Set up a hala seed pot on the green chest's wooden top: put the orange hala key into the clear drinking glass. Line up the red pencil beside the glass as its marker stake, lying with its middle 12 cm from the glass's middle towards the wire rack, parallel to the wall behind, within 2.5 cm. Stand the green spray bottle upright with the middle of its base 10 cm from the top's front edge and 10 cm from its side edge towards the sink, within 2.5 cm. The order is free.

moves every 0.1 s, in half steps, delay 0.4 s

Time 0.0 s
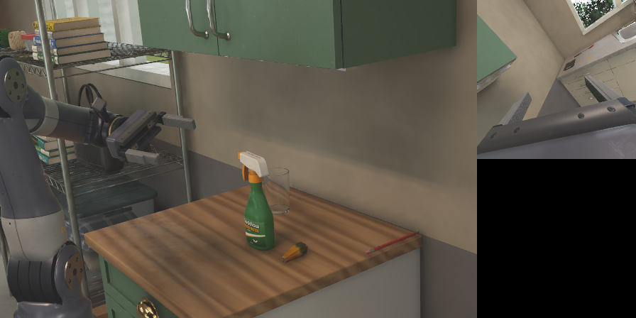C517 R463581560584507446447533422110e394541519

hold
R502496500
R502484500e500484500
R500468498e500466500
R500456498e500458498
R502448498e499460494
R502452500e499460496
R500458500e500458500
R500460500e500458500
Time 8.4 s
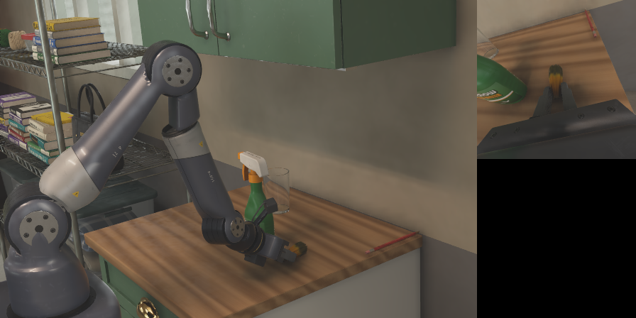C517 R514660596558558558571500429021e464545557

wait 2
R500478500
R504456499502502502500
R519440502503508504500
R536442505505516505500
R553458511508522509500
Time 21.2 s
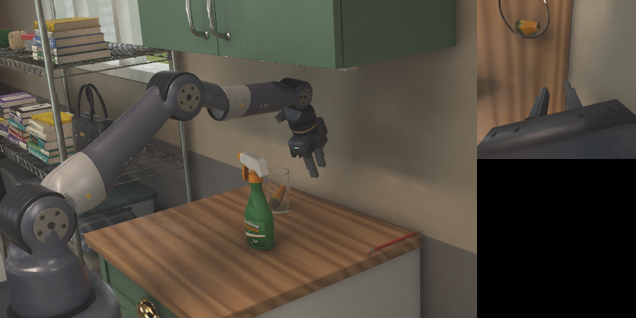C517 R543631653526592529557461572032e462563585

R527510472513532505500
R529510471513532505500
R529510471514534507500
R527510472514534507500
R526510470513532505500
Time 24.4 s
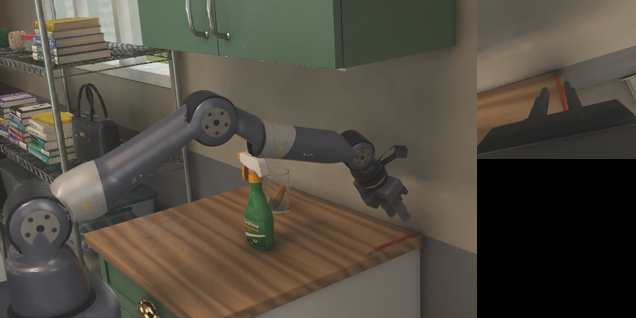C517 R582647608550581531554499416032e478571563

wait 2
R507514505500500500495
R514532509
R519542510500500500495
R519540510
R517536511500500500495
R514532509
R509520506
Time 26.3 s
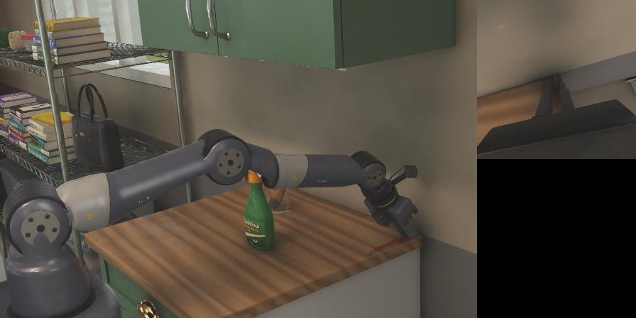C517 R589661613550581532554500416012e483592566

hold
hold
hold
hold
R493480495
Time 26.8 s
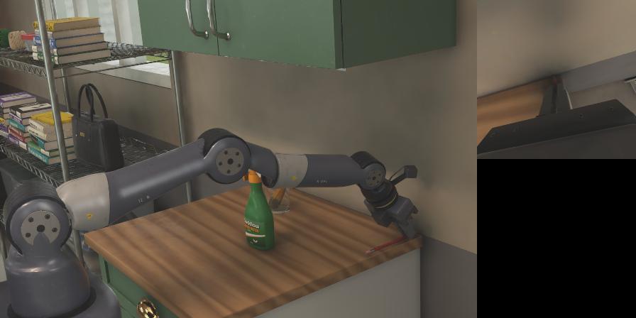C517 R588660613550581531554499416006e483591566

R487458495500498500500
R477438499498496500500
R468434511492494500500
R456430534485488497500
R447434550479484496500
R439436560476480495500
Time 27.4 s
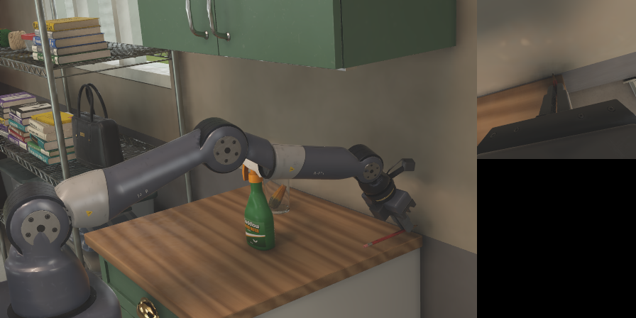C517 R587655612550581532555499417006e482586566

R439440562476480495500
R437444568476478493500
R438452572480476492500
R437464579484472491500
R440474582488468490500
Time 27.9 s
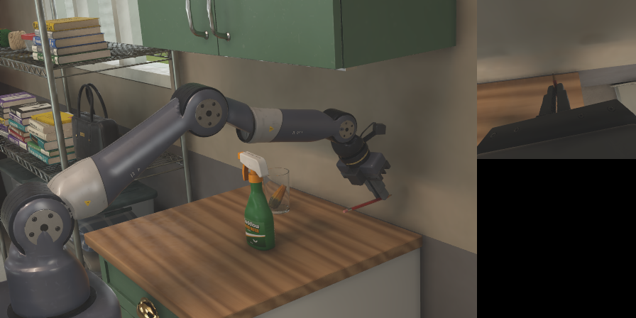C517 R573637624549584525566484426006e473568571

R439484588490466492500
R439492588492466491500
R437498589494466491500
R433496590494464493500
R431496588494464493500
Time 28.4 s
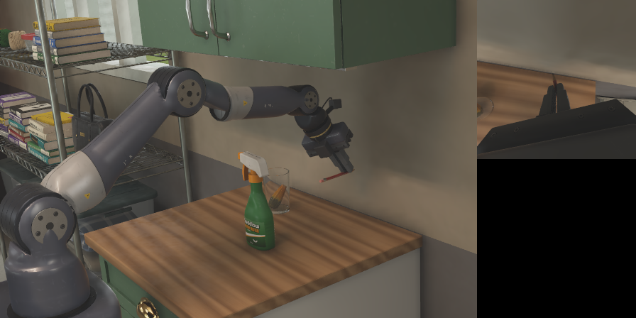C517 R557627645550583524579467449006e463560581

R432498584496464491500
R427498581496464491500
R424496577496466491500
R422496576496466491500
R420496576496466491500
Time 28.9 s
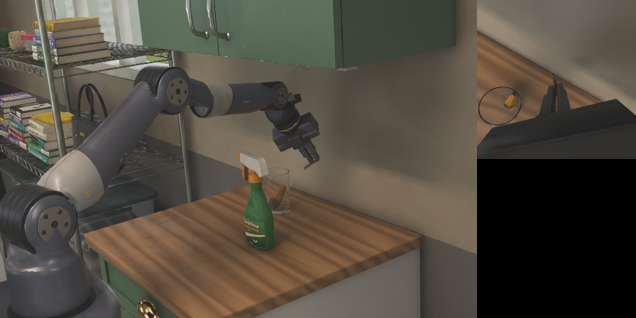C517 R539627670547581534588458480006e455560591

R417494573498466488500
R416494569498466488500
R410498568498464490500
R411506564498464492500
R414520557500464498500
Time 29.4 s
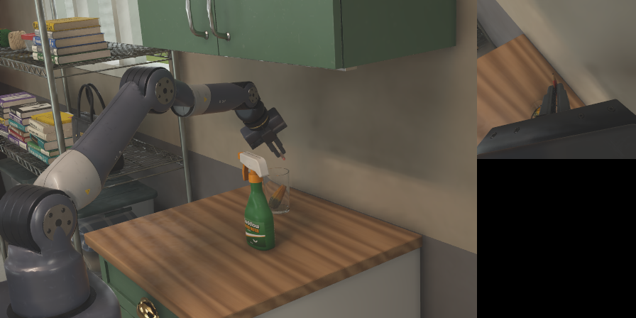C517 R519627692542579545586449510006e446561599

R420538549501464504500
R438558534503468514500
R454570522506472521500
R481572508510480527500
R498566498512484528500
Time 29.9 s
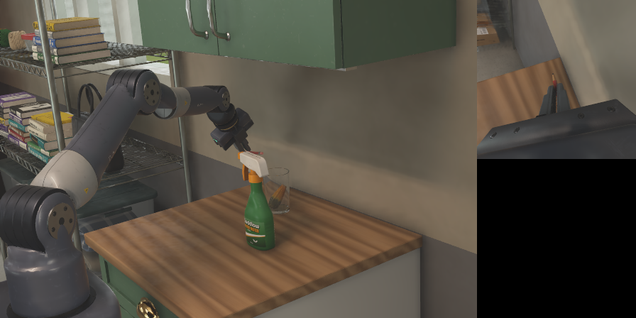C517 R495630709530578555574444538006e438563605

R507550492513490524500
R507530494512494518500
R505512495
hold
hold
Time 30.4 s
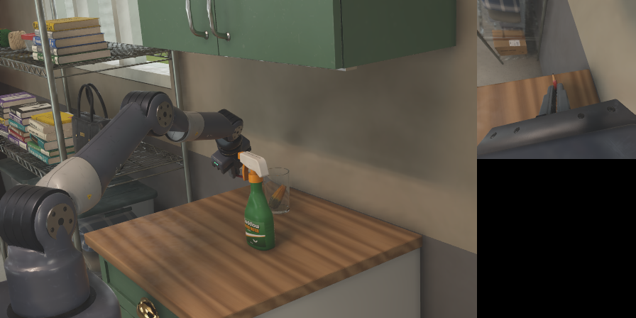C517 R488648714502577564575456550006e443576609

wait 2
R500498498
R501504496
R503518493
R504528491
R502528491
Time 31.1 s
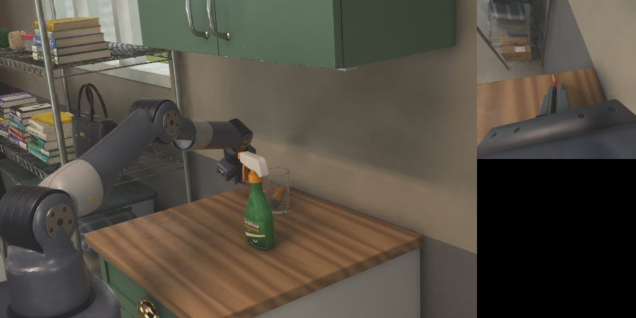C517 R489651714497574567576459550006e447580608

R501522494
R501516496502500502500
R501508496
R499502496500500500500
hold
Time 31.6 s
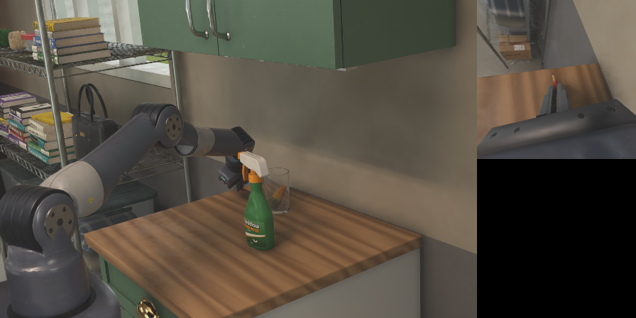C517 R490657712497574567576459550006e447583608

hold
hold
hold
hold
R501496496
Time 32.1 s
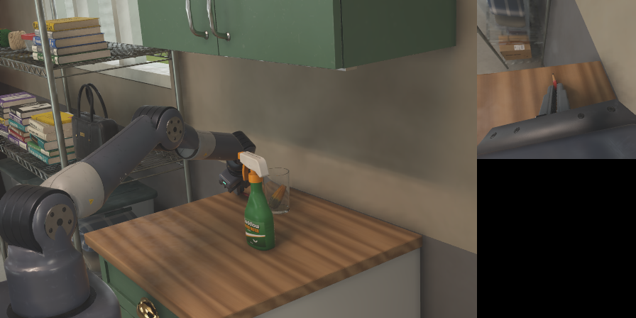C517 R490659712496574567576459550006e448584608

hold
hold
hold
R500498498500500500509
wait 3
R495490497
R491476496
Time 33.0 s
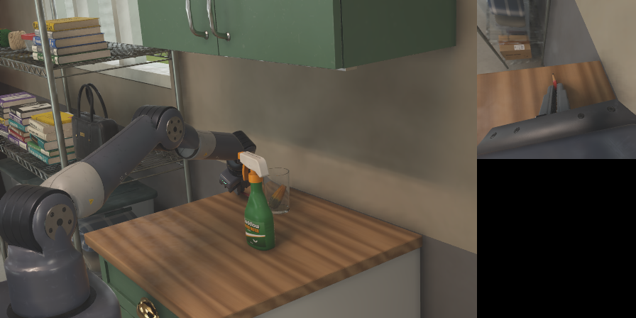C517 R490659712496574567576459550007e448584608

R485462495
R480452494
R482460493
R493480495
hold
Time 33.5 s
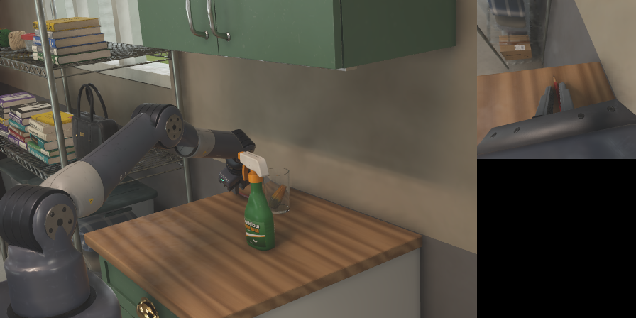C517 R489657712496574567576459550015e447582608

hold
hold
R498496488498508502540
R495496478497516505540
R491492467497524507540
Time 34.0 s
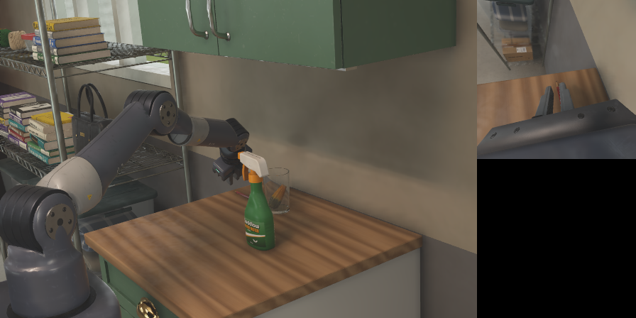C517 R486650711496574567576459550015e445575607

R487492458498528509540
R484488452500532508540
R483488450500534510540
R483486448502534510540
R485484446504534509540
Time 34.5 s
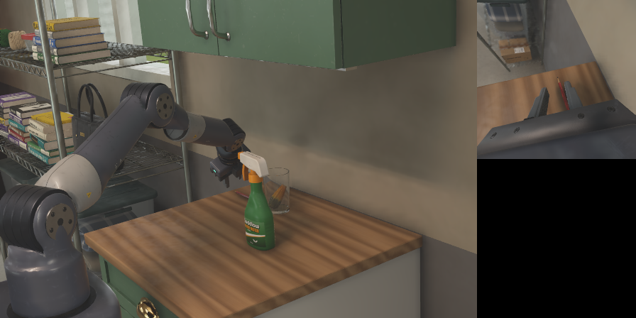C517 R485650708501575566583462542038e444569605

R485482446506534509536
R487482446508534509500
R489482447508532509500
R491480447509532506500
R490480441509534506500
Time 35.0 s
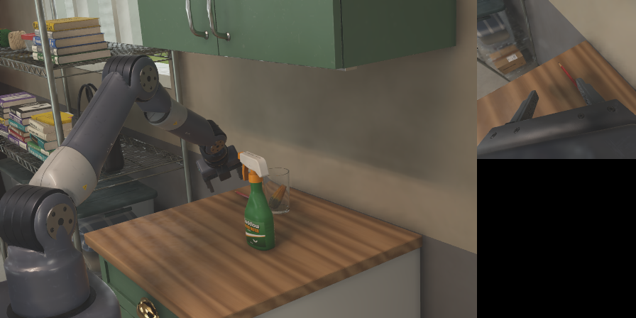C517 R481647695515574565594470513083e437553599

R491482437509534506500
R492484430509534504500
R493484426509534504500
R491484420509532504500
R493484416511532504500
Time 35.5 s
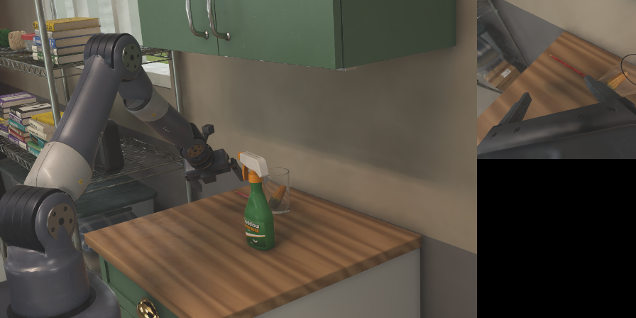C517 R478642680530570565595477481110e431541591

R492484412511534502500
R493486407508534500500
R497486407508534500500
R505488407508536500500
R514492411508536500500
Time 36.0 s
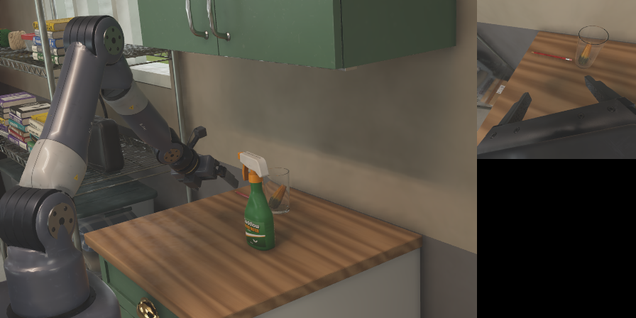C517 R475637660546566560585485450110e424531582

R522496418508534500500
R530500426506534501500
R539506431507536503500
R545510442507534503500
R547512451505532505500
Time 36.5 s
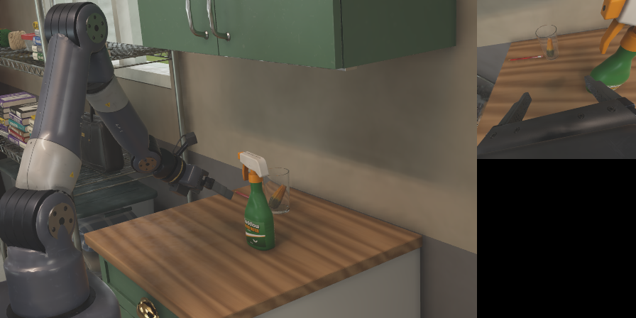C517 R476634636563561547565491425110e419525574

R541512463505526503500
R531510473503518504500
R518506486
hold
hold
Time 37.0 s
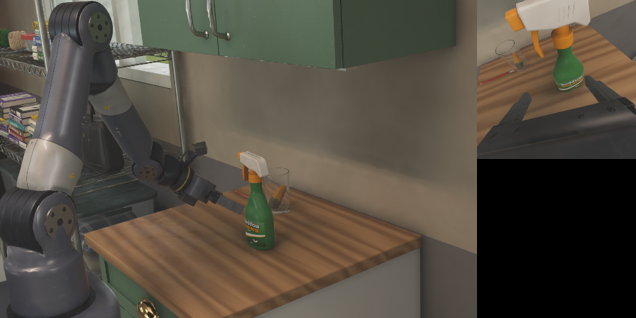C517 R486636619574560530539498408110e423525572

hold
hold
hold
R500500500
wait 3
R516512499500498500496
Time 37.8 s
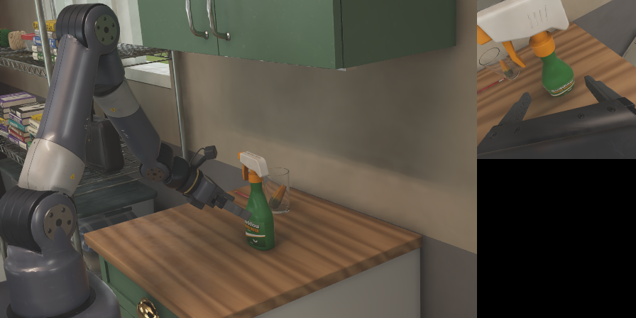C517 R490637616575561525531500405110e425526573

R531526502
R540534506500496500496
R540534508
R539532508502498500496
R533526510
R524518507500500498496
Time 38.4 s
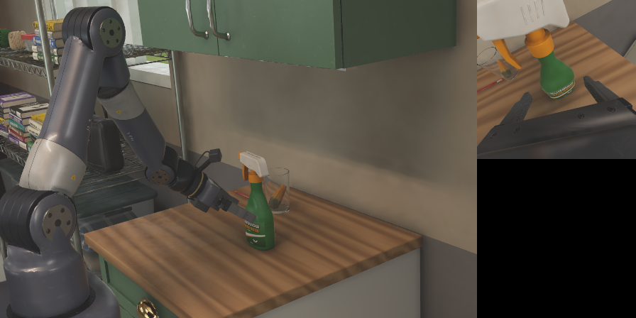C517 R493640617575561525532499405106e429528575

R515510503
R506504501500500500497
R502500500
hold
R500498498500500500496
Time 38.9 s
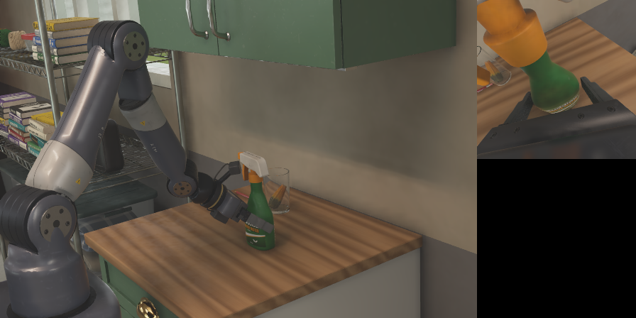C517 R503648620575561527534500406095e438536580

hold
R500498498500500500496
hold
R498500498502500500496
hold
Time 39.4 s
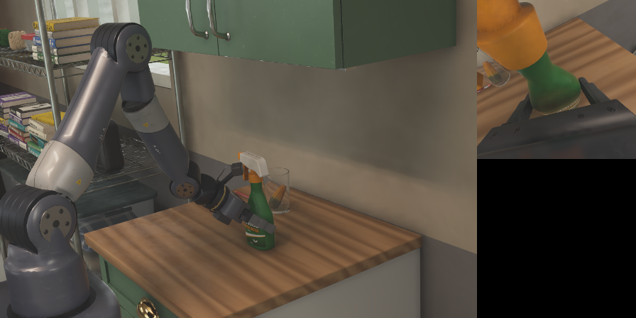C517 R504649620575561527534499406088e438536580

R498500498500500500496
hold
hold
hold
R499478494500502500500
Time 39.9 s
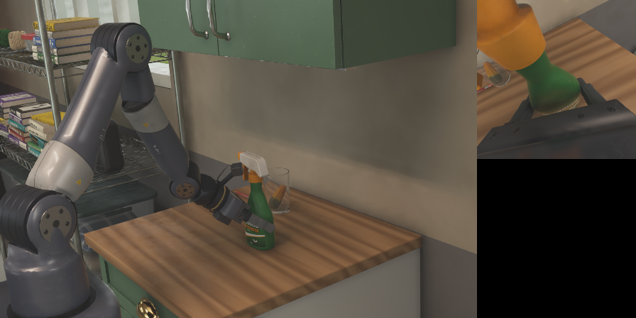C517 R504649620575561527534500406080e439536580

R496458489500504502500
R490458469504516501500
R481476449506526501500
R476490435504530501500
R475498430502534502500
R472504426502536502500
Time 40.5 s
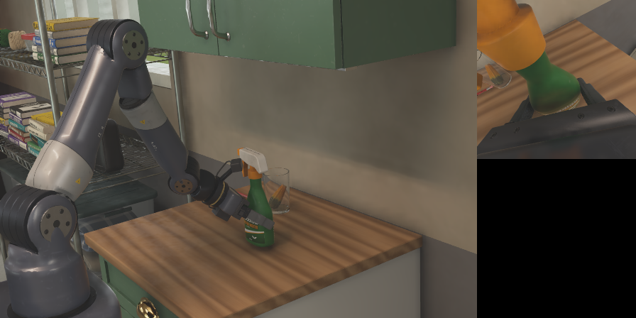C517 R504645619575561526532500405080e436533577

R470504425502534502500
R466502423500534502500
R463500420498536500500
R460498416496536499500
R460498416496534499500
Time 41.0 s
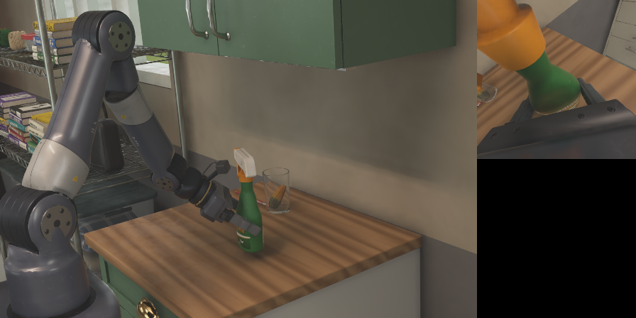C517 R497644602578562506504504400080e431530575

R458496419496532499500
R458494425494530499500
R465494438494526499500
R474496454496518499500
R486496474498510498500
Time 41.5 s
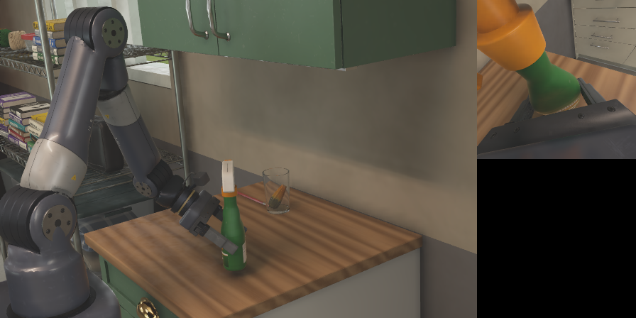C517 R488644581576563481473503404080e428528574

hold
hold
hold
R495510495
R494522493
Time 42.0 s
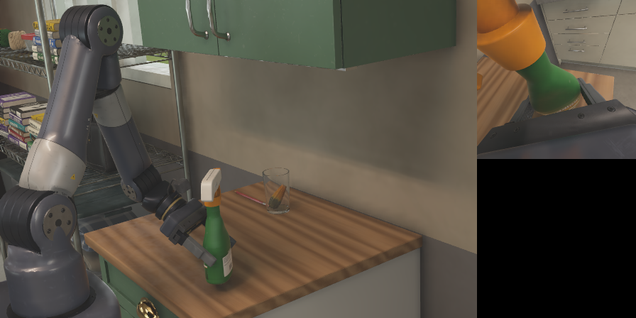C517 R480644567571561464455500411080e427527573

R495522495
R497514496
R498506498
hold
hold
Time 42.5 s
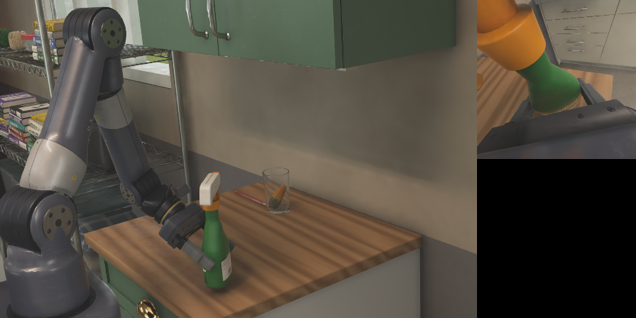C517 R479646567571561464455500411080e428529575

hold
R500500498500500500526
hold
hold
hold
